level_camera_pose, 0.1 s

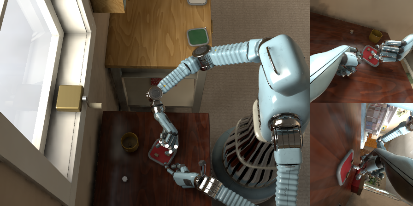R -10 1603 532, -53 47 -70, 80 3 -59, 12, tips 18 64 127, 17 113 128, 7 70 81, -9 63 71, -21 61 62. L 76 1615 462, 24 58 78, 89 -46 6, 0, tips 34 -119 85, 32 -167 127, 6 -63 69, -9 -58 63, -21 -58 57. Camera 2424, -3 90 43, 100 3 0
R498901383447547430580503441012t500500500i500500500m500500500r500500500l500500500 L519904366524558578589454506000t500500500i500500500m500500500r500500500l500500500

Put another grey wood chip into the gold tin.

R503904381454544423586502449010t499501500m500499500l501500500 L519904365525557578588453507000i497499500l501500500
